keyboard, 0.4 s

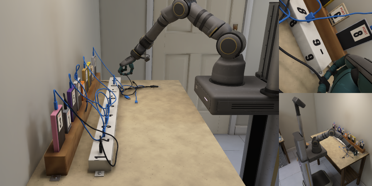R -75 381 1398, -8 98 20, -97 -2 -26, 5, tips 15 27 90, 15 51 92, 5 38 52. Base. Camera 1243, 0 33 95, 100 -1 0

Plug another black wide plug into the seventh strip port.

> d24 r33 s66 x5 thumb 0 2 -1 index 0 -2 -1
